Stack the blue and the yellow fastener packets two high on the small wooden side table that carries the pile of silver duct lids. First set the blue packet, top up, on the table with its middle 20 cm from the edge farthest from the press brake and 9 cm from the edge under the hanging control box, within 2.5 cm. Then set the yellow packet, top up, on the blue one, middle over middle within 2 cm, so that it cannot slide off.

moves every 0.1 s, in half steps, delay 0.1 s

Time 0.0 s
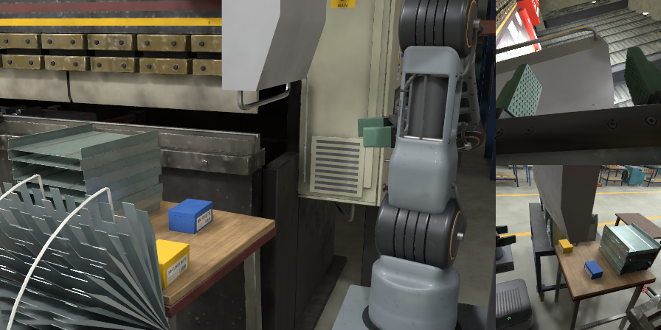C514 R557549510401507511489501401094e568497446

hold
R500504500
R500512500e500512500
R500524500e500526498
R500534500e500538498
R500542500e500542502
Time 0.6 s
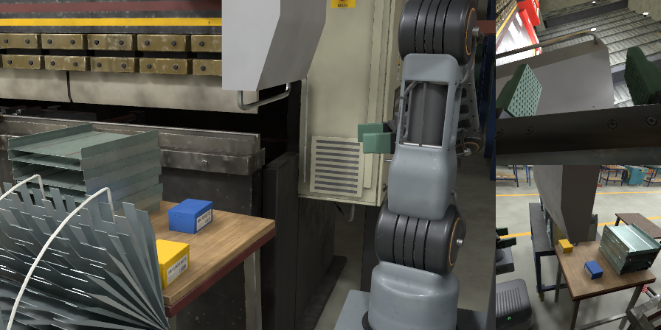C514 R557554510401507511489501401094e568502446

R500552500e505542505
R500548500e503540504
R500546500e503542504
R500538500e500540498
R500538500e500540498
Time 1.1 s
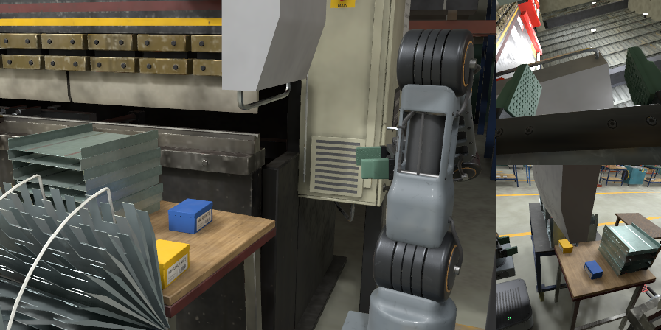C514 R557567510401507511489501401094e568513447

R500540500e500540500
R500540500e500540500
R500540500e500540500
R500538500e500540500
R500540500e500540500
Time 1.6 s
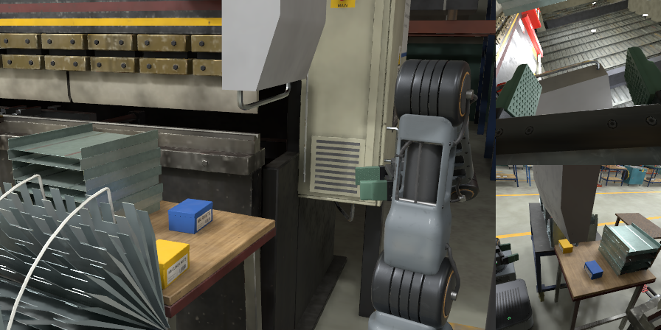C514 R557578510401507511489501401094e568524447

R500538500e500540500
R500538500e500540498
R500540500e500542500
R500540500e500542498
R500540500e500542498
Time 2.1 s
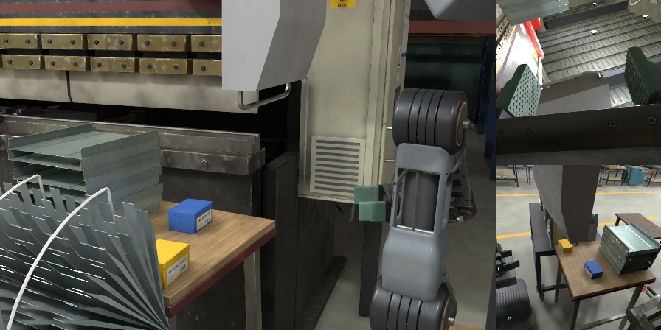C514 R557588510401507511489501401094e568535447

R500532500e497542494
R500522500e495534493
R500512500e497518496
hold
hold
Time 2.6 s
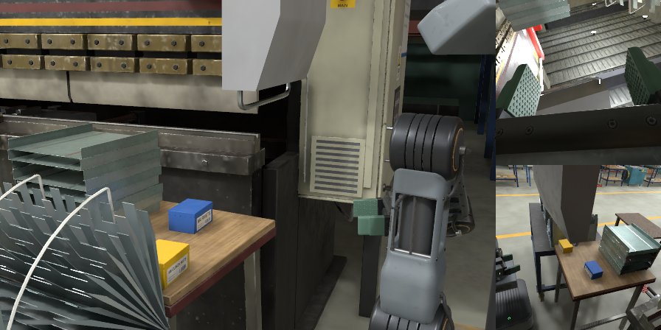C514 R557594510401507511489501401094e568542446

R491504505497494494500
R481506509496486488500
R471506512496482484500
R468506515495478480500
R464508519495474477500
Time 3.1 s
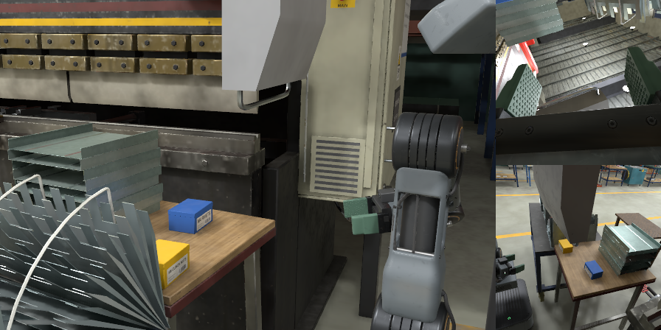C514 R551595512402519498502498400094e569542448

R462508519496474474500
R460508520498474474500
R458508520498474472500
R459510522498474472500
R461508522500476472500
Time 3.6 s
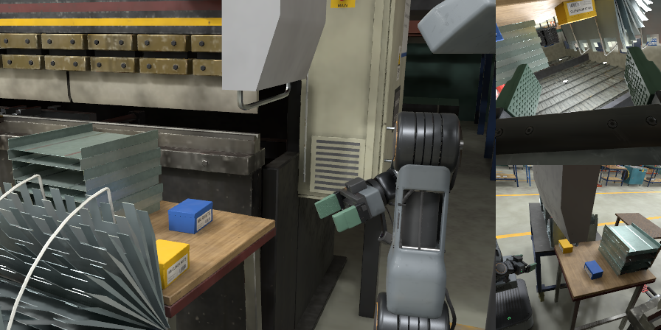C514 R540597518414542473526492404094e569542455

R461508524502476471500
R461506524504476471500
R459508526506476471500
R459508524506476473500
R459506524508478473500
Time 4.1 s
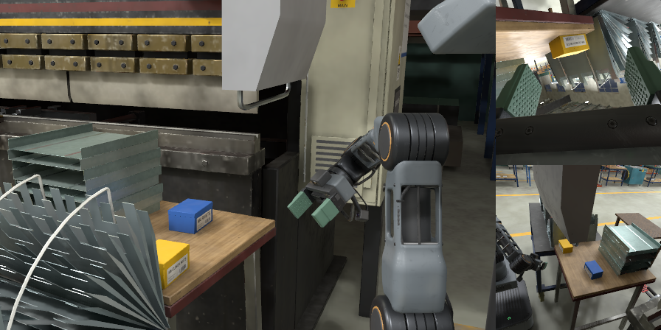C514 R530599525437564457545485412094e566544464

R459506526510478472500
R459506528512478472500
R460506530512478472500
R458506528514478472500
R458506530516480473500
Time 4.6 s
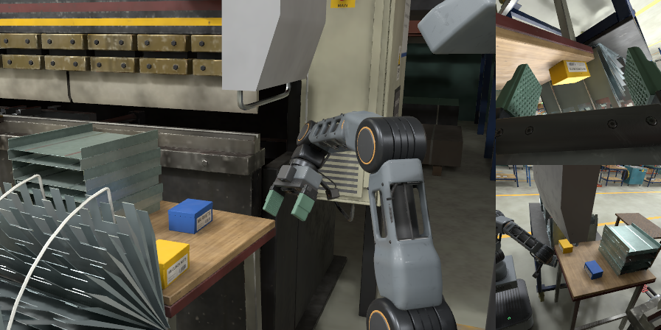C514 R519601532467583455558481421094e559548474

R458506530516480473500
R456506532518480473500
R454506533521480475500
R456504532523480477500
R456504534523480479500
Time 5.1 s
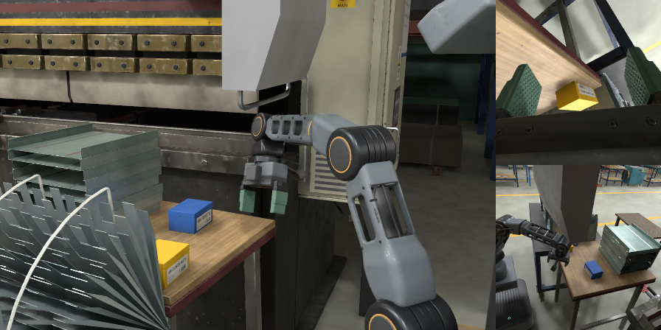C514 R507602541497595468568479430094e548554482

R454504535523482479500
R453506537526482480500
R453504537527480480500
R455502537530482482500
R451504537530482484500
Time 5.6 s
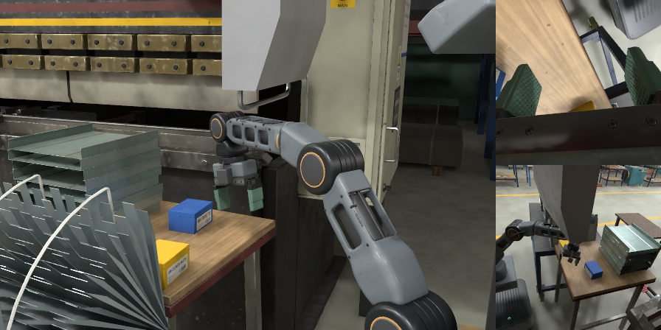C514 R494603551519598493576481438094e536562488

R451504537530482486500
R451502537530482486500
R451502537533482487500
R449502539533482489500
R449500539533482491500
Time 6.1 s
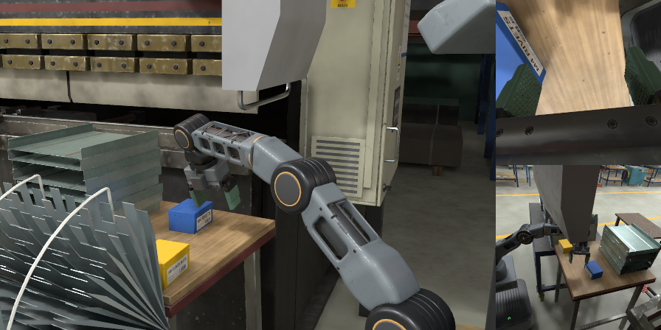C514 R480604562530592525584487447094e524572490

R447502540533482491500
R447502538533482493500
R447502538534482495500
R454500533530484498500
R461500528524488499500
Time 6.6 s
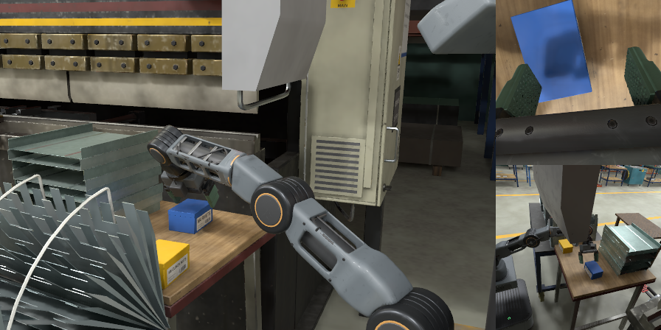C514 R466604572528578556591496459094e516581490

R473500520518492499500
R482500513512494500500
R491498505508496501500
R496500503502498500500
hold
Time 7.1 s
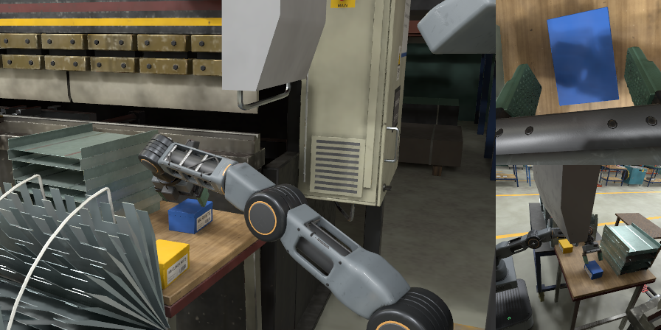C514 R462604575525572565593500463094e514584490

hold
R504516501
R507532505
R507540505500498500500
R505544503
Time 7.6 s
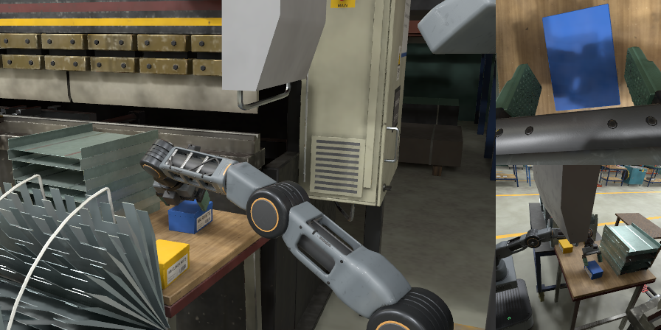C514 R463610576525572565593500464094e515581489

R502538502
R500530500500500500494
R500520500
R500512500
hold
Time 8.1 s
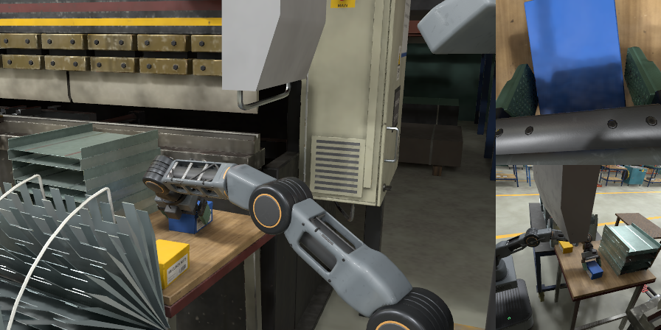C514 R463617576525572565593500464089e516580489

R500500500500500500494
hold
R500500500500500500494
hold
R500500500500500500494
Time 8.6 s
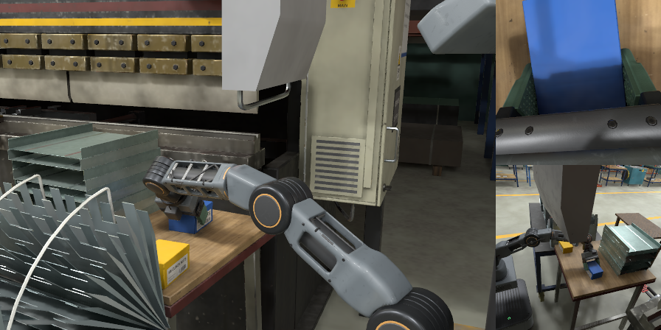C514 R463617576525572565593500464077e516580489

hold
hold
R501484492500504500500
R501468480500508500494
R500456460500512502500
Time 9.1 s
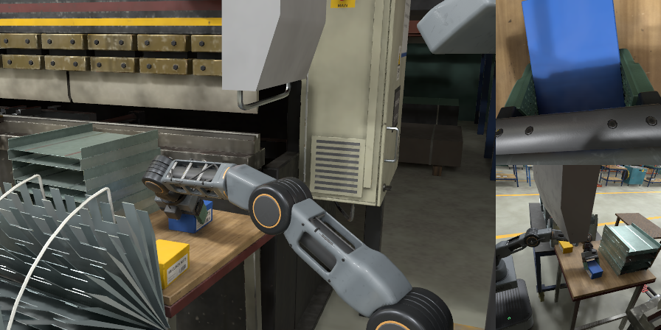C514 R463614574527572564592500462074e516580488

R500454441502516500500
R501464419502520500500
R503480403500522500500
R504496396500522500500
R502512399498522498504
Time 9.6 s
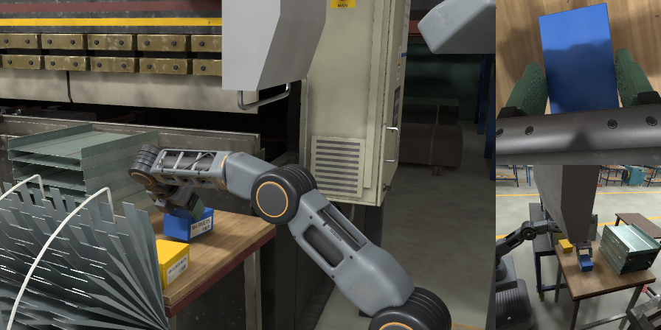C514 R464607552537572559584501446069e517569477

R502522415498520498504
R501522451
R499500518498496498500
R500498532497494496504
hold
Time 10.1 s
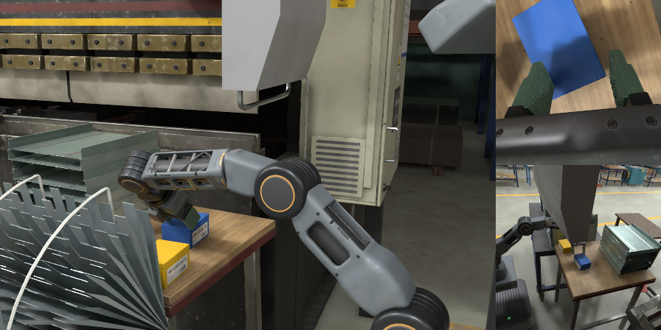C514 R464607545540571557581502441057e517567474

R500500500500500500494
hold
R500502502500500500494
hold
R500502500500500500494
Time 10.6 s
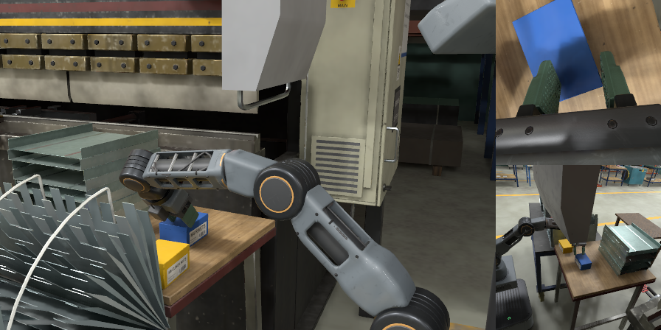C514 R464607545540571557581502441045e517567474

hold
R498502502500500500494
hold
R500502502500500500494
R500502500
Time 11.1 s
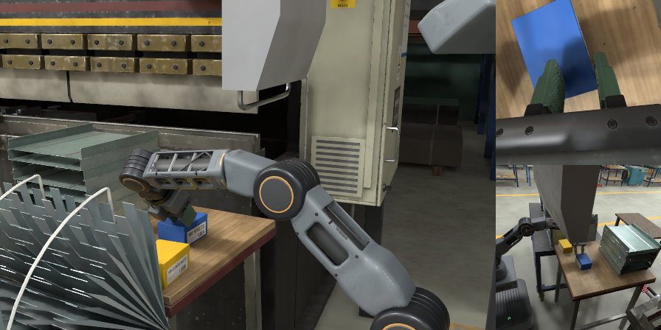C514 R464607545540571557581502441029e517567474

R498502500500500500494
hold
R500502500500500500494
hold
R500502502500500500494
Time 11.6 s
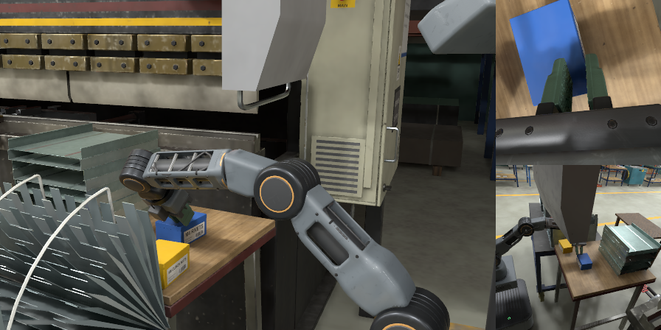C514 R464607545540571557581502441018e517567474

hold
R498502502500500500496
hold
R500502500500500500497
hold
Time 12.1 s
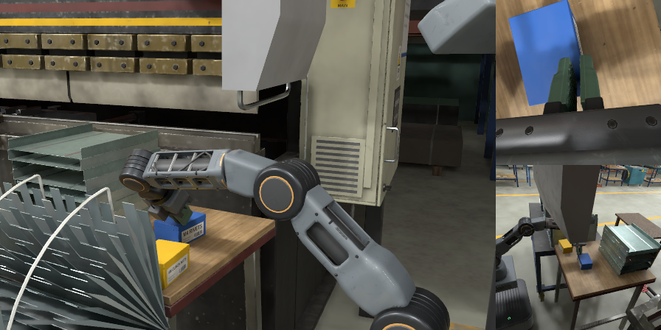C514 R464607545540571557581502441001e517567474

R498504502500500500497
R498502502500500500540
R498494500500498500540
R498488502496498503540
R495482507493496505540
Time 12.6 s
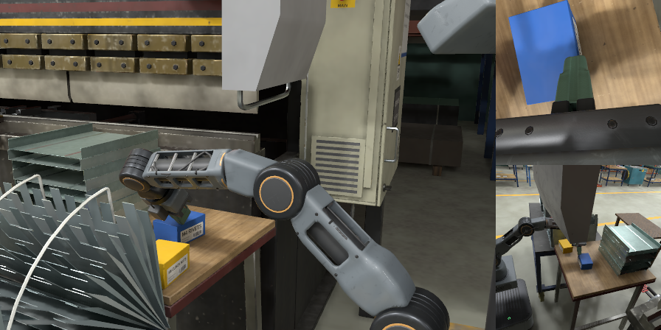C514 R463606545540572557581501442000e517567474

R490486514487496508540
R482490519485494510540
R481494523483492510540
R481498523483492508540
R483502521485494508540
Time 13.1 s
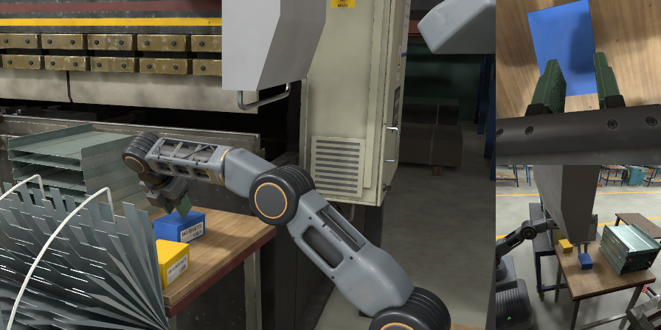C514 R459603550530583548584500446042e514574480

R488504514489494508540
R493504511493496505540
R497502505496498503534
hold
hold
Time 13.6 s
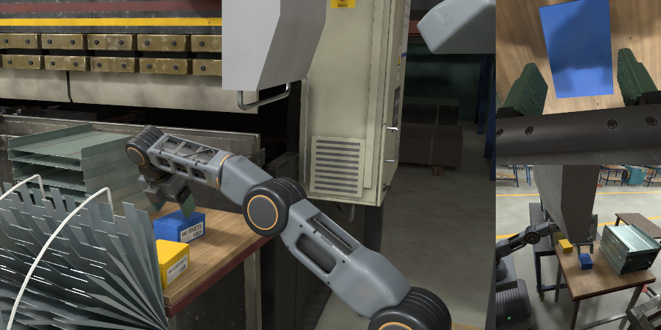C514 R458604552526587543586500449087e513579483

hold
R500516502502502500500
R503532506502504498500
R503542508500504498500
R505546507
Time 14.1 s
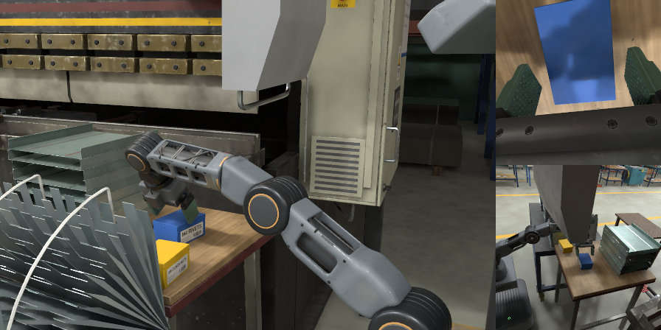C514 R458610553527586543585500447094e513578484

R503540504
R502530502500502500494
R500520500
R500512500
R500504500500500500494
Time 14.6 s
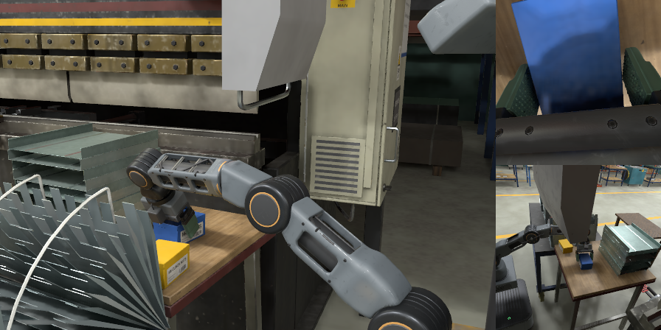C514 R458618554528586543584499446088e514578483

hold
R500500500500500500494
hold
R500500500500500500494
hold
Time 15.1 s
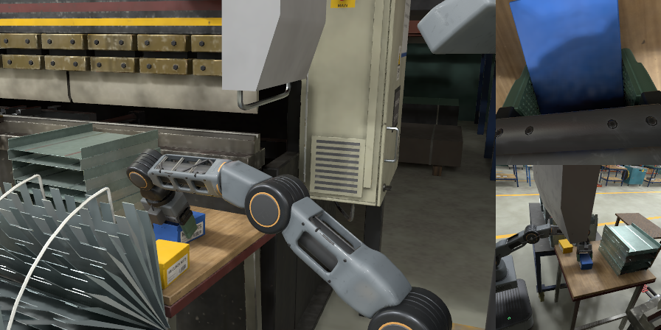C514 R458618554528586543584499446075e514578483

R500500500500500500494
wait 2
R501486496
R503470492500504502500
R507454479500508502500
R511450464500510500500
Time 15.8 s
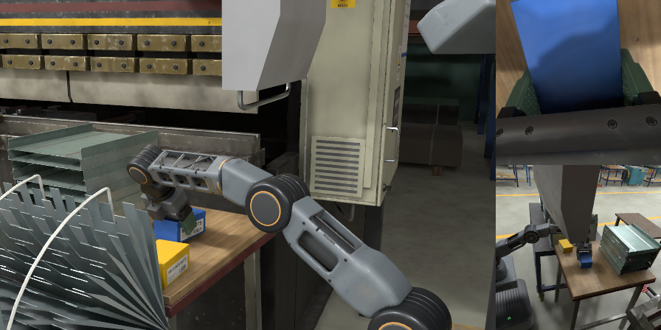C514 R459613552528586541582500443074e514576482

R518464443502512498500
R524486428502514500500
R521508432500512500500
R517518445498510500500
R511522464500508498500
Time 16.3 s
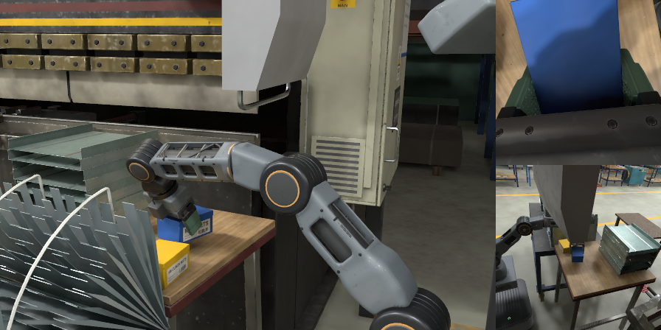C514 R464611536533586538576500435074e521564473

R507516477500506498500
R503508490
R502500498
hold
R500498500
R500500500
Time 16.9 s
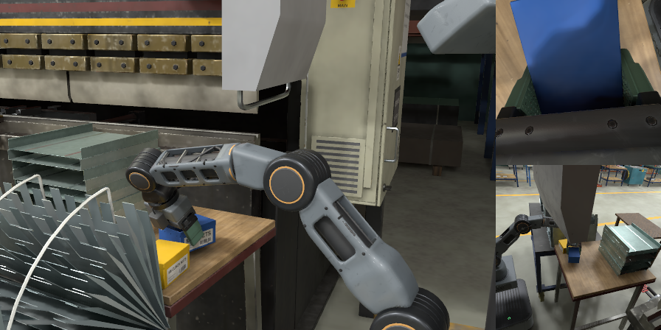C514 R465613533534586537574499433074e521563472

R500508500
R500516500500502500500
R500516500
R500514500
R500508498
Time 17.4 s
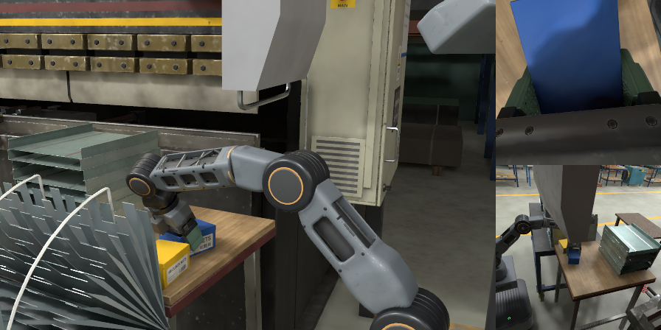C514 R465617533535586537574499432074e521563472

R500506500500500500520
hold
R500502500500500500500
hold
hold
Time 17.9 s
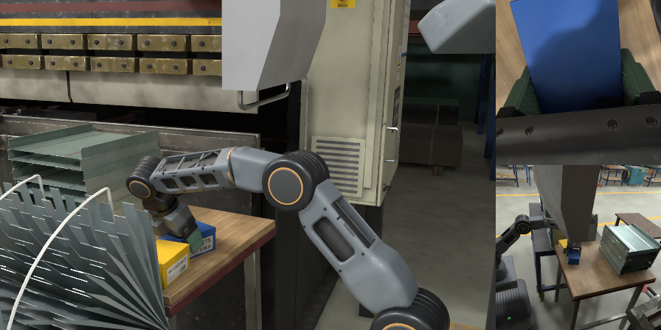C514 R465618533535586537574500432085e521563472

hold
hold
hold
R497476496
R495452493
R492440489495498505500
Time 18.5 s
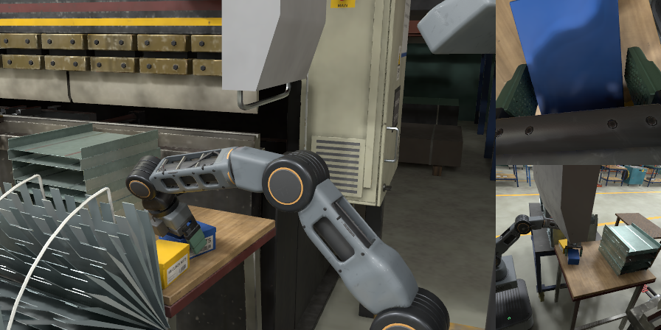C514 R465614532535586537574500432094e521563472

R490440485487494508500
R491450481480492513500
R492468475474490518500
R492480471470488518500
R491486465468486519500
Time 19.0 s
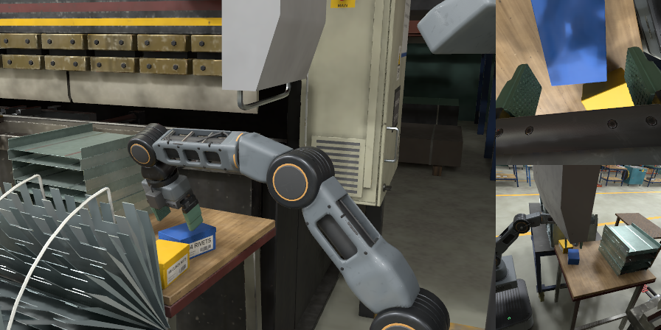C514 R462602527522595524578497438094e524560472

R491492463469488521500
R493496463469488521500
R491500463468488519500
R490502461468488519500
R491504463469488521500
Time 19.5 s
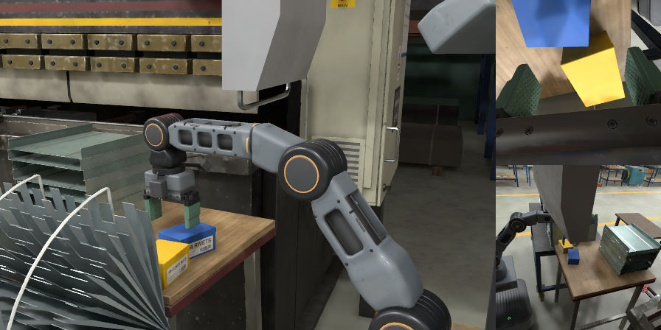C514 R460601517503600496586495449094e529557472

R493506463469488521500
R491508465468488519500
R491508467470488518500
R494510471474490516500
R495506477478492513500
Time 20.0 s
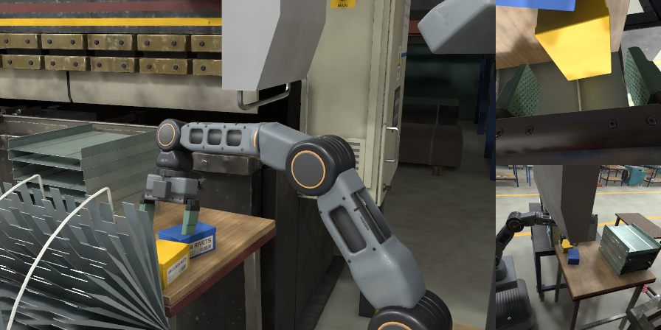C514 R458603507488594468591498460094e532556472

R496506484483494510500
R499506490489496508500
R499502494495498505500
hold
hold
